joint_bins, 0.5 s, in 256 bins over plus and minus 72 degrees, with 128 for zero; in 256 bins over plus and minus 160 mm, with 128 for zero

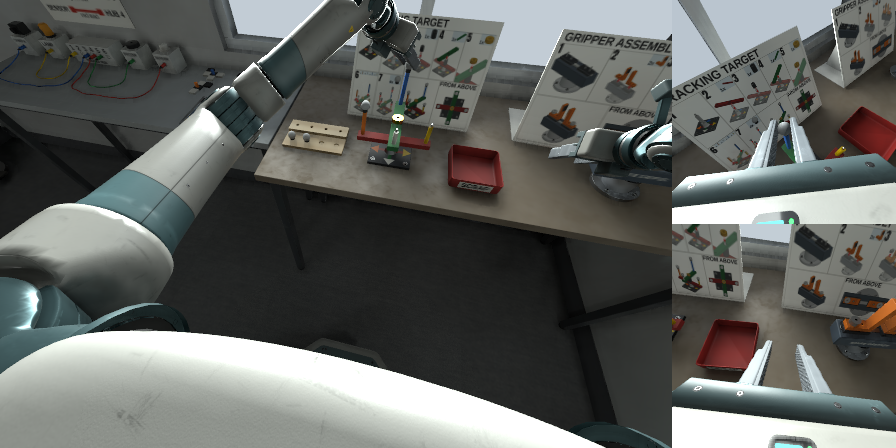R joints 80 68 -83 118 -133 65 62, 686 -403 157, 70 -4 -71, -6 -100 0, 44. L joints 73 13 -51 72 -129 68 11, 878 -8 232, 62 -43 -66, -58 -82 -1, 23. Torso joints 655. Base. Camera 124 14 567, 53 13 -84, 23 -97 0

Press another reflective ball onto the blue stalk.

128 128 128 128 128 128 128 88 128 128 128 128 128 128 128 78 128 128 128 128
